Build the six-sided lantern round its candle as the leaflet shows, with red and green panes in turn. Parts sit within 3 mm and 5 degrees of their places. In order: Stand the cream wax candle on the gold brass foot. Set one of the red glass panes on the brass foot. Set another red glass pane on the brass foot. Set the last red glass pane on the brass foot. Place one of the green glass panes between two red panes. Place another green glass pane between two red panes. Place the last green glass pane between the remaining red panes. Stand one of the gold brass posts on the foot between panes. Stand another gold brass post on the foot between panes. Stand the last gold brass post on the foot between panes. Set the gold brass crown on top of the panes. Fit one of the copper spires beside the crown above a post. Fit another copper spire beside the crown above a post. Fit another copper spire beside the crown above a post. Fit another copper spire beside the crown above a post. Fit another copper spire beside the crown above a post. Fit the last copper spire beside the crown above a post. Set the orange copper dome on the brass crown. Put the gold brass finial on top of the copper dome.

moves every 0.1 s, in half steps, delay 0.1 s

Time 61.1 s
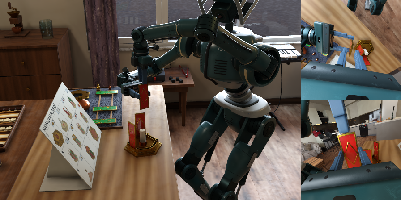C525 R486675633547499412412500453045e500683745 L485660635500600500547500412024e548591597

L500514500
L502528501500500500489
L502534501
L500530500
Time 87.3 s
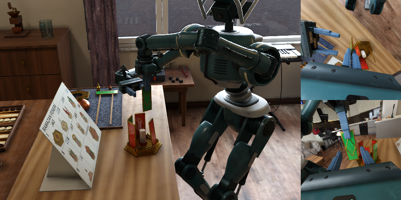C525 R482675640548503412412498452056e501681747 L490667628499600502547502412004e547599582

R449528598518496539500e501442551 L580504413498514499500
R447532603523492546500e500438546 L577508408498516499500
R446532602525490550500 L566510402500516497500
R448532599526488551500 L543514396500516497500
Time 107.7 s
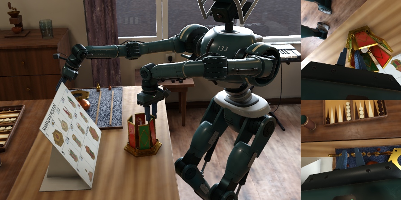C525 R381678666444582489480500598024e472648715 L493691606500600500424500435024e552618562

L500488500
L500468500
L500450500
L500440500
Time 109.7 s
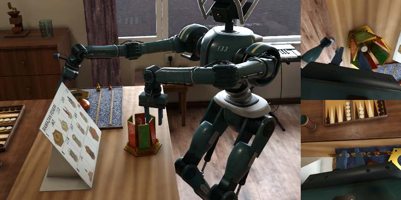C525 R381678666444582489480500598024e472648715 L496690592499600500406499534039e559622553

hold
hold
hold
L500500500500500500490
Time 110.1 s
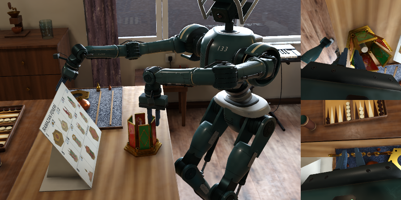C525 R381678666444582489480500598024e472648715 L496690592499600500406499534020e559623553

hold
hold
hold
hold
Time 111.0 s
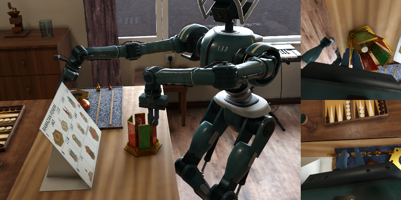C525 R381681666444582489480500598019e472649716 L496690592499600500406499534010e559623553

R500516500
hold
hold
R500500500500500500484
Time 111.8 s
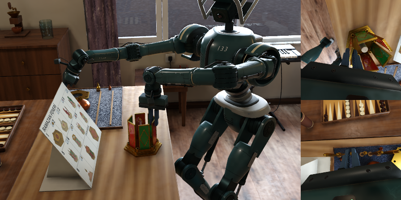C525 R381685666444582489480500598007e472651716 L496690593499600500406499534010e559623553

hold
R500480500 L500500500500500500514
R503460500 L500496500
R511452499500498500500 L500478500
R527460498500496500500 L500460500500500500517
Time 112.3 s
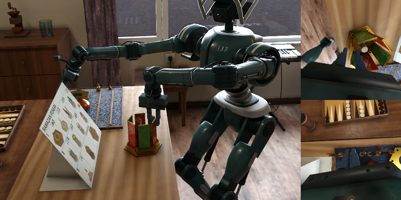C525 R382679666444582488480500598007e472649716 L496690593499600500406499534024e559623553

R562466495500490500500 L500446500
R597470487500486500500 L504440498
R619478481500482500500 L526446492
R626484474500478497500 L555458485
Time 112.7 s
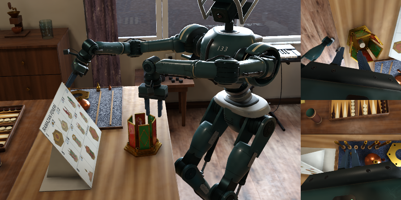C525 R397672663444581484472500596007e474648726 L496678592499600500406499534040e560618553

R628488465500472497500 L585476475e572478457
R626490456501470498500 L607490470e593484448
R621492445501466498500 L620500467
R616492433500464497500 L621502465
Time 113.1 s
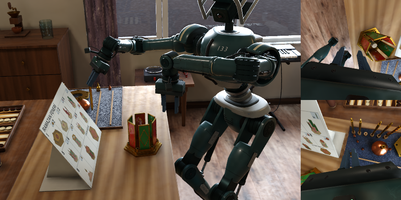C525 R424669655448581473453499589007e477649736 L516673586499600500406499534040e575614544

R611494422500460497500 L617504467
R608494414500458500500 L606504471
R598496404500456500500 L581502477
R584498395500456500500 L555500485
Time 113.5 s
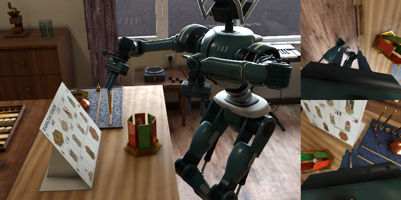C525 R447668638459582460430499571007e476650731 L539674579498600500406498533040e599616535

R562502384500456497500 L526500492
R543502376498460499500
R524502372500466500500 L501502498
R512504370499472502500
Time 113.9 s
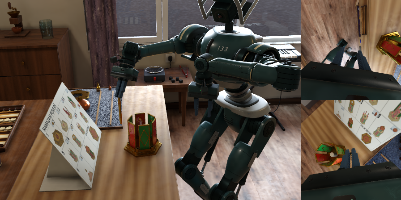C525 R459668612474582449411500546007e472651713 L544674578499600500406499534040e606618534

R514506371499476502500e510502389
R526508376499480502500e519500391
R548512390500484500500e525502403
R563516412500486500500e525500423 L500500500
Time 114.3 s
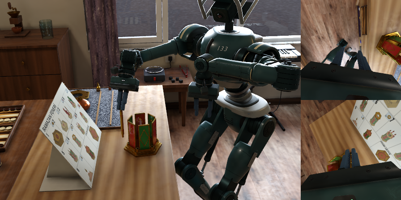C525 R464670585483582446405500530007e473651688 L544674578499600500406499534040e606618534

R561518448497490500500e517508455
R546520480497494500500
R528526504
R515526514
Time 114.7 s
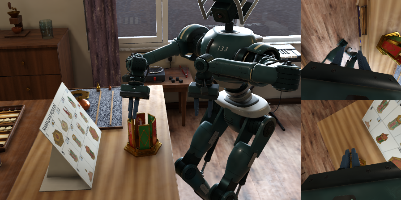C525 R475674575486582444403500523007e477652677 L544674578499600500406499534040e606618534

R505518514
hold
hold
hold
hold
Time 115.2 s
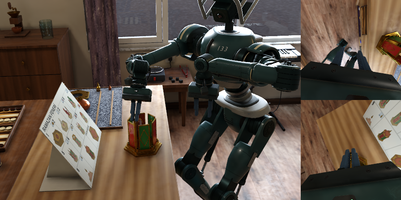C525 R476677577486582444403500524007e477655680 L544674578499600500406499534040e606618534

R500500503
R504502505
R504504508
R503504510
R504504511
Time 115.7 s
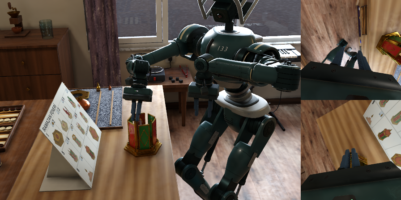C525 R477678579486582444403500524007e476655681 L544674578499600500406499534040e606618534

R505504509
R502506507
R502508504
R502510501
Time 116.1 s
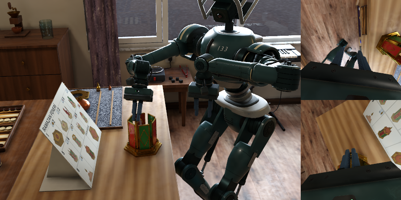C525 R478679580486582444403500524007e476656682 L544674578499600500406499534040e606618534

R500510500
R500510500
R500510500
R500510500
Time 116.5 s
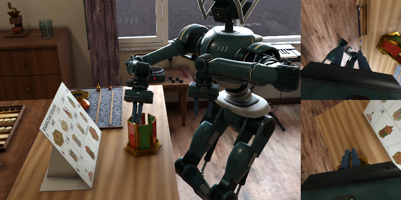C525 R478681580486582444403500524007e476657683 L544674578499600500406499534040e606618534

R500510500
R500510500
R500510500
R500510500
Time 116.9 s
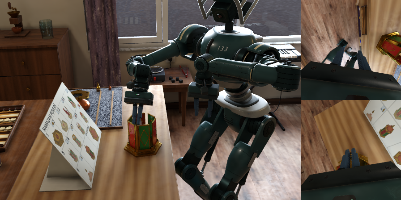C525 R478683580486582444403500524007e477658683 L544674578499600500406499534040e606618534

R500500500
hold
hold
hold
hold
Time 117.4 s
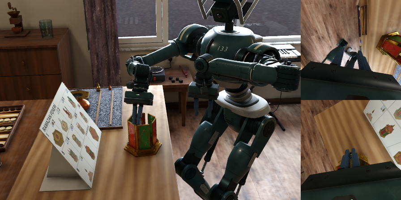C525 R478683580486582444403500524007e477658683 L544674578499600500406499534040e606618534

hold
R500500500500500500513
hold
hold
hold
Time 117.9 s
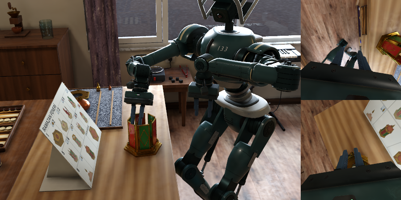C525 R478683580486582444403500524020e477658683 L544674578499600500406499534040e606618534

hold
R500484500
R499466502
R495456509500502500500
R488460521500504500504
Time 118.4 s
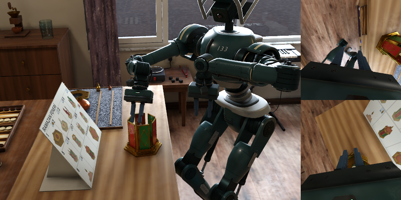C525 R478679580486582444403500524020e476656683 L544674578499600500406499534040e606618534

R471466551500512500500
R452474584500520500500
R437482603499524502500
R428488609497528500500e491506597
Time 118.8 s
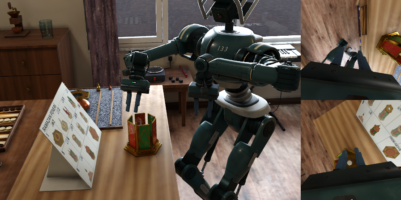C525 R472672591481582445405500532024e473653691 L544674578499600500406499534040e606618534

R420494605497534500500e498506594
R413496602499536502500
R405496596499540502500
R399498591499542502500
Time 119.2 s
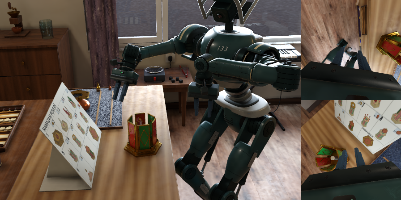C525 R455670614468580449415500553024e472653712 L544674578499600500406499534040e606618534

R395500586499542502500
R392500580499544502500
R388500575498544503500
R383500572498542503500
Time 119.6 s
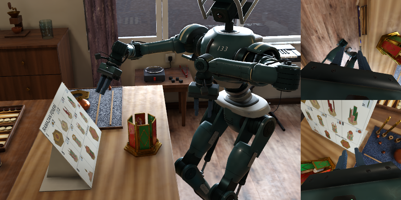C525 R433669633453579461436500577024e474651724 L544674578499600500406499534040e606618534

R380502563499538504500
R379504555499536504500
R377506544500532503500
R378510537500528503500
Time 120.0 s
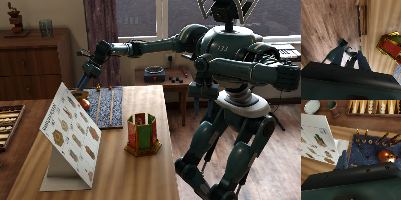C525 R407670648442578476462500592024e474649724 L544674578499600500406499534040e606618534

R392516528500522503500
R414524519500518503500
R448528508500510503500
R479532501500504503500
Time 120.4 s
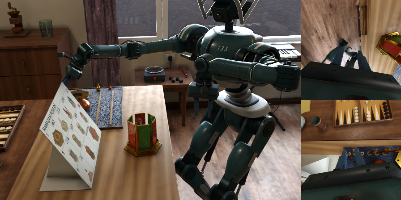C525 R385673655438577486479500598024e471648714 L544674578499600500406499534040e606618534

R494524498
hold
hold
hold
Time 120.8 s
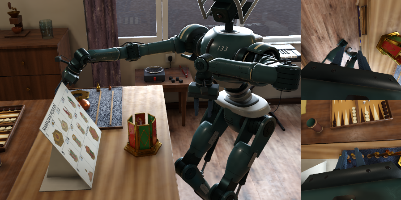C525 R381678656437577488481500598024e471649712 L544674578499600500406499534040e606618534

hold
R501512498
R501526498500500500492
R501532498
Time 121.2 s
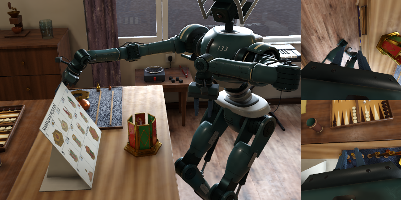C525 R382681655437577488480500598022e472650712 L544674578499600500406499534040e606618534

R500528500
R500516500
hold
hold
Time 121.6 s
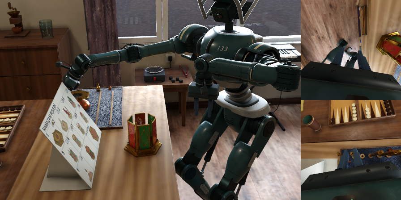C525 R382685655437577488480500598016e472651712 L544674578499600500406499534040e606618534

R501500498500500500484
hold
R500500500
hold
hold
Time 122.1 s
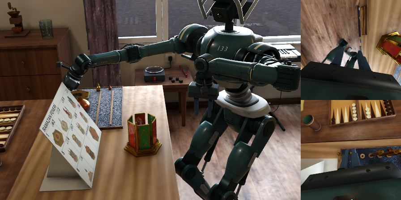C525 R382685655437577488480500598007e472652712 L544674578499600500406499534040e606618534

hold
R500480500
R502460501
R510452500
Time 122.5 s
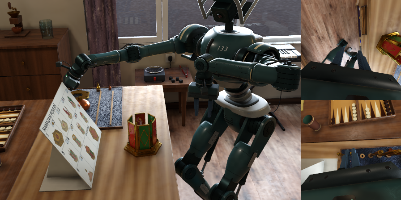C525 R382683655437577488480500598007e472651712 L544674578499600500406499534040e606618534

R527456501e502496520
R560458501500498500500
R593462504500496500500
R617472500500496500500
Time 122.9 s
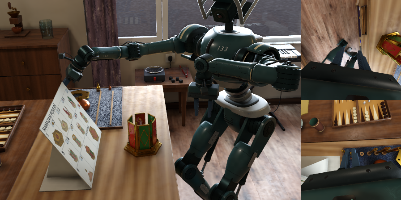C525 R388673655437576487480500598007e472649717 L544674578499600500406499534040e606618534

R626484494500494497500
R626494484500494497500
R626496474501494498500
R622498458501492498500
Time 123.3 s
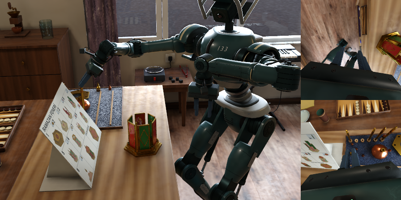C525 R414669654437576484476500597007e475650729 L544674578499600500406499534040e606618534

R615498443500492497500
R606500425500492497500
R596500410500492500500
R580502397500492500500
